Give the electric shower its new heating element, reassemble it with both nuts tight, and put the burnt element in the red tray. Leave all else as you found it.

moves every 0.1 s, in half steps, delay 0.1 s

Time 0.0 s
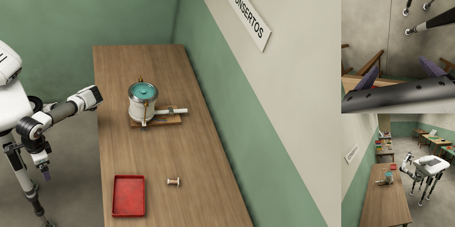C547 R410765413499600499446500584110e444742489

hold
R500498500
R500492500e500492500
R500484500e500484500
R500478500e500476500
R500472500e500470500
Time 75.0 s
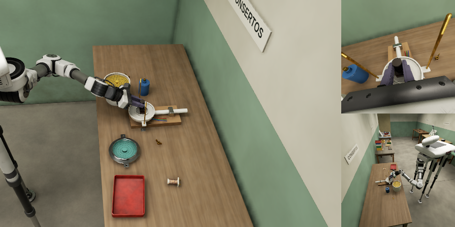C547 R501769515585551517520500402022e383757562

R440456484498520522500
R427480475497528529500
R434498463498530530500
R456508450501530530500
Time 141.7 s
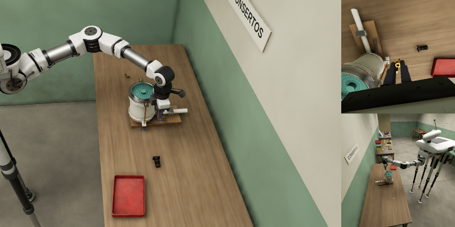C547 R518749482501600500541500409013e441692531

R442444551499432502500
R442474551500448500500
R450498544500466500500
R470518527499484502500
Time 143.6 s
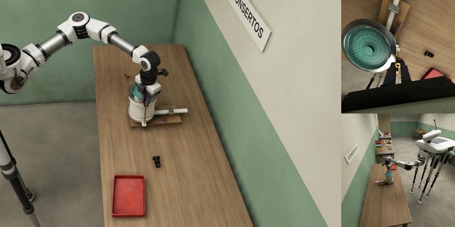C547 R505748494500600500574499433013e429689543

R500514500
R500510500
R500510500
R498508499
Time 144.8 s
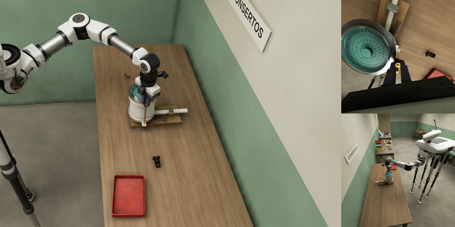C547 R505751494501600500566499425013e429691543

R500506497502614501500
R500506497502614501500
R501506496499608502514
R501506496499570502500
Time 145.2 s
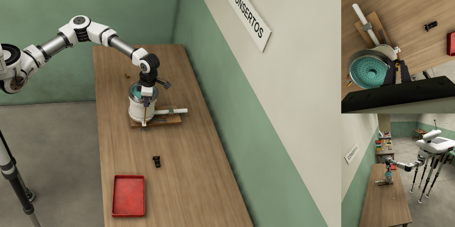C547 R505751494501600500480500402013e429695544

R501506496500528500500
hold
hold
hold
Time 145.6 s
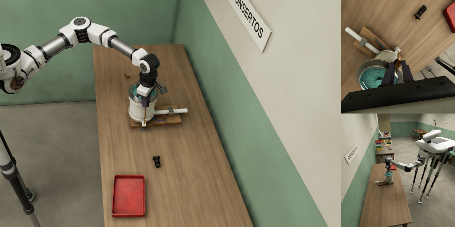C547 R505751494501600500460500408027e429696544

R501498498500498500503
R516494484500490500500
R527492471500482500500
R519496461500478500500
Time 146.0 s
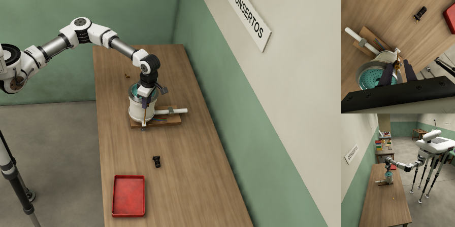C547 R506751492501600500463500407030e431695543

R501498464500478500500
R478500476500478500500
R463500488500478500500
R457500501500476500500e474500525
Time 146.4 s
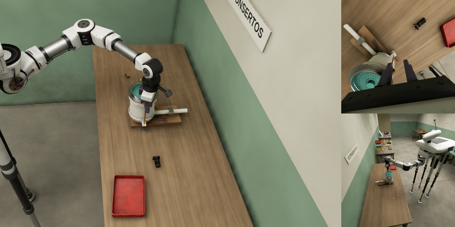C547 R507750486500600500478500402030e434694540

R460500513499476502500
R476500529500478500500
R498500537500478500500
R521500531500478500500
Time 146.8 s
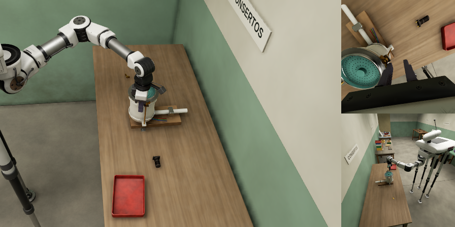C547 R500750488501600500495500400029e428694544

R540500523500480500500
R552500510500484500500
R554502495500488500500
R538502477501488498500
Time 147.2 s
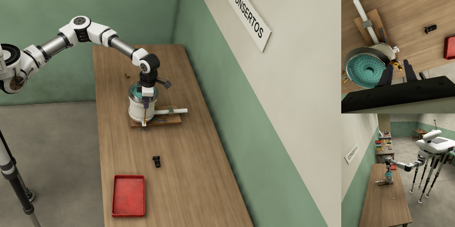C547 R506750493500600499510499400030e431694543

R514500465501488498500
R488498464501488498500
R469500471498490499500
R458500485498488499500
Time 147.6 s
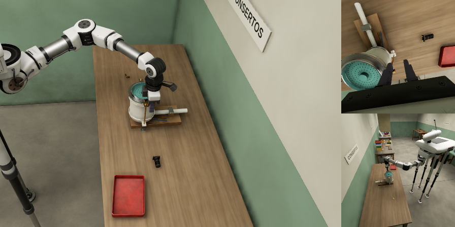C547 R509751486500600500520500402030e434693539

R453500497499488502500
R466500519500488500500
R485500534500488500500
R510502537499486502500
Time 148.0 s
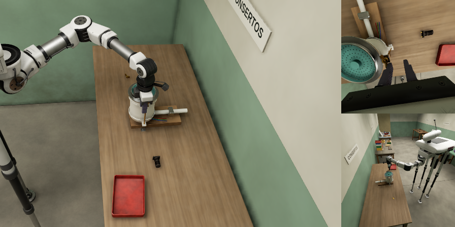C547 R502750487501600500527499404029e430692543

R530502533500486503500
R546502523503490500500
R553502511501494498500
R540500487
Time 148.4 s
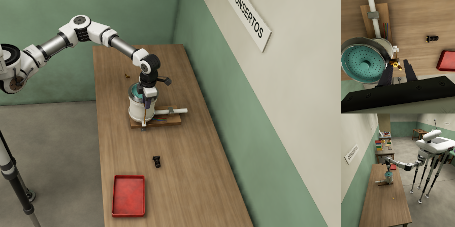C547 R506751493500600500535500406030e430693542

R523500467
R497500461
R473500464
R457500477
